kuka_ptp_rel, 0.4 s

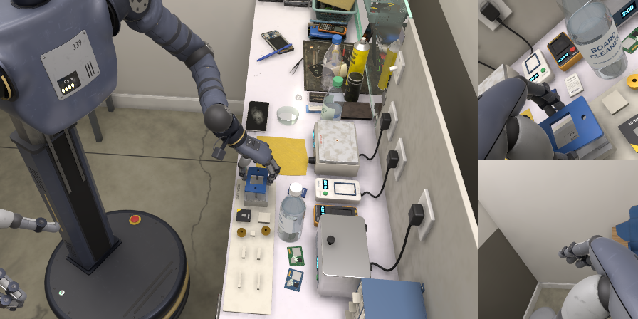R joints 59 105 -44 144 46 -63 140, 460 -372 500, 76 36 -54, 45 -89 3, 96, tips 15 -12 123, 21 106 124, 4 106 125, -13 107 122, -28 104 102. L joints 10 38 -38 116 0 -83 71, 463 237 90, 3 -1 -100, -90 -43 -2, 54, tips 15 -12 124, 23 -81 126, 7 -81 126, -10 -43 56, -22 -42 51. Torso joints 778. Base. Camera 896 -499 1097, -38 56 -74, 83 56 1

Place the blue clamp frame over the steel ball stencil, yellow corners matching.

L: PTP_REL {A1 -0.63, A2 -0.12, A3 0.99, A4 0.13, A5 -0.24, A6 -1.50, A7 1.51}
L: GRIP(38.6)
